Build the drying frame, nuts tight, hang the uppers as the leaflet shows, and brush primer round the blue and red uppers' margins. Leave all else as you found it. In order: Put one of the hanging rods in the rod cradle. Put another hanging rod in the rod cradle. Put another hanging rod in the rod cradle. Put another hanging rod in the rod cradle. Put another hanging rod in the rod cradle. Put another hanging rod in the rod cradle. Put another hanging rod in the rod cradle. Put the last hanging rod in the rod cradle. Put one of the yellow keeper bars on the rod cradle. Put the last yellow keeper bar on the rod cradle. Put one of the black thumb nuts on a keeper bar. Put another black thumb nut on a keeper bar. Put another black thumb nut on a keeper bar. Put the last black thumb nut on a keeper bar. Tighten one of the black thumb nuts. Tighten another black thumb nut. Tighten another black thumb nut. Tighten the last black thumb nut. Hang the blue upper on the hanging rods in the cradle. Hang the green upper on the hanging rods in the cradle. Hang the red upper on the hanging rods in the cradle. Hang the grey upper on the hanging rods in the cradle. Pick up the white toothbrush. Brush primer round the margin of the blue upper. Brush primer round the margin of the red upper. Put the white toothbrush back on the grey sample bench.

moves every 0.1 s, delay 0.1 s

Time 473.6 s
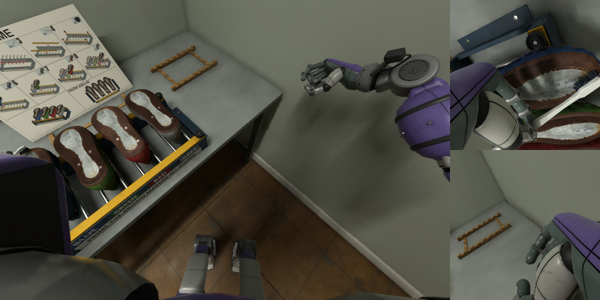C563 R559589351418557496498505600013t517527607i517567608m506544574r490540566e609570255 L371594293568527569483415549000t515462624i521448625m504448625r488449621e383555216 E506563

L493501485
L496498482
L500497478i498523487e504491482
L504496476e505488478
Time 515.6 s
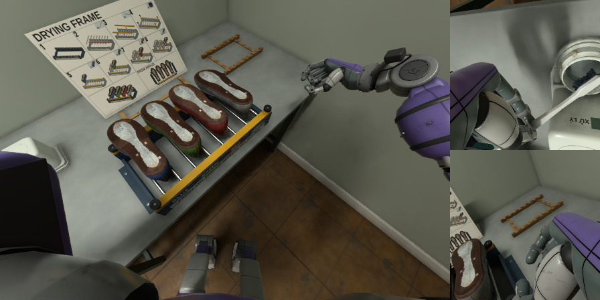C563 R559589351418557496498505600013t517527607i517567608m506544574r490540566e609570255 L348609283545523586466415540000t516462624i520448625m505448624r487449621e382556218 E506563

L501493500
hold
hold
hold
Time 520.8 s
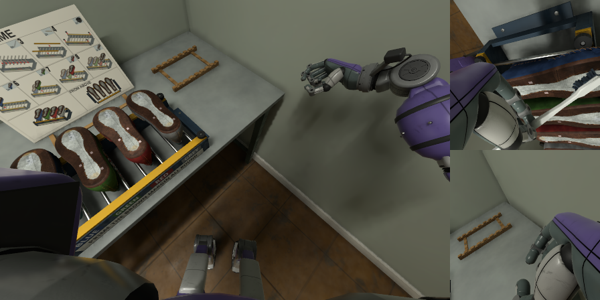C563 R559589351418557496498505600013t517527607i517567608m506544574r490540566e609570255 L372579278565519573469418548000t515462624i521447625m503448624r488449621e386548202 E506563

hold
hold
hold
hold
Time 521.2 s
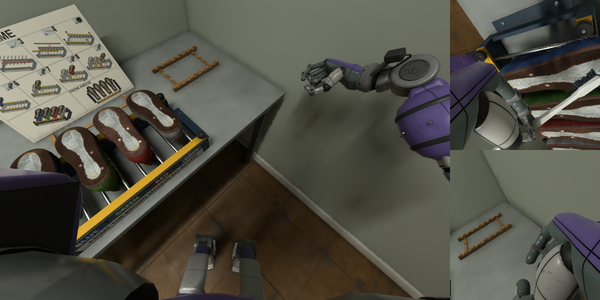C563 R559589351418557496498505600013t517527607i517567608m506544574r490540566e609570255 L373578279567518572469418549000t515462624i521447625m503448624r488449621e386548203 E506563

L499500500
L498500500
hold
hold
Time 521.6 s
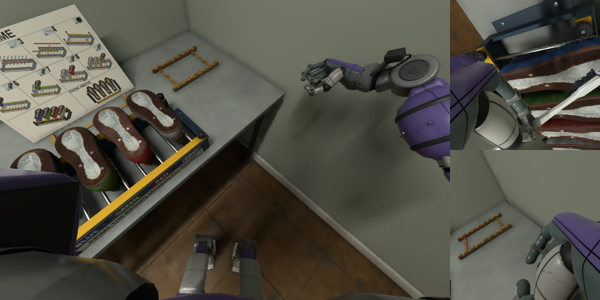C563 R559589351418557496498505600013t517527607i517567608m506544574r490540566e609570255 L373578279567518572469418549000t515462624i521447625m503448624r488449621e386548203 E506563

hold
L499505499
L499512497
L503518493
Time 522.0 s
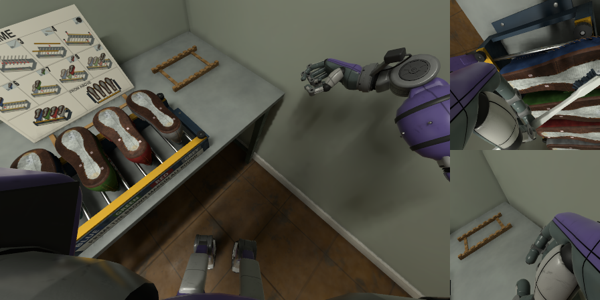C563 R559589351418557496498505600013t517527607i517567608m506544574r490540566e609570255 L373579279567518572469418549000t515462624i521447625m503448624r488449621e386548203 E506563

L508521490
L511519489
L512514488
L512509488
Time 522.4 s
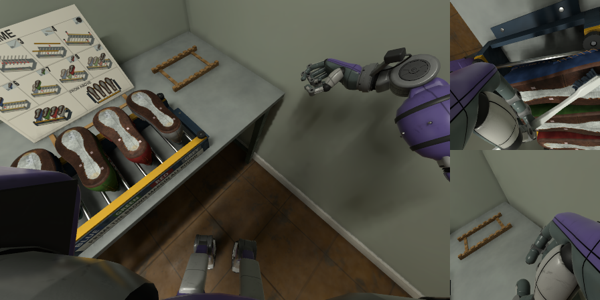C563 R559589351418557496498505600013t517527607i517567608m506544574r490540566e609570255 L375587275567518572469418548000t515462624i521447625m503448624r488449621e389551200 E506563

L513504488
L516501489i498521489m501507497
L520500489
L519500489
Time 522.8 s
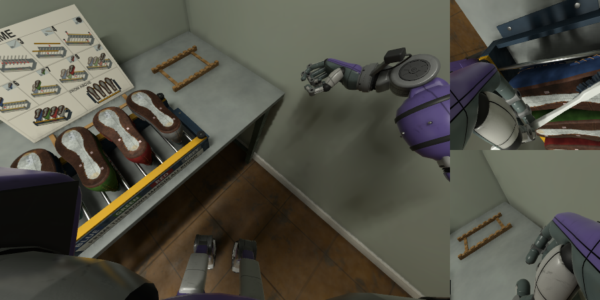C563 R559589351418557496498505600013t517527607i517567608m506544574r490540566e609570255 L381589270567518572469418548000t514462624i521448625m503447625r487446622e393552193 E506563

L516497490i497520490m501508497
L510483493
L504471496
L501475499500501500500
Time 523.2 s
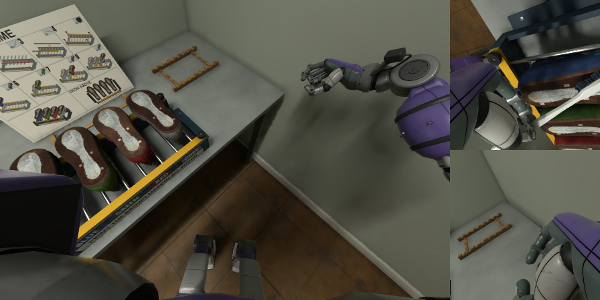C563 R559589351418557496498505600013t517527607i517567608m506544574r490540566e609570255 L388586266566518573469418548000t515462624i522448625m504447625r487447622e398552188 E506563

L503486498
L516490487
L529492475
L531498473
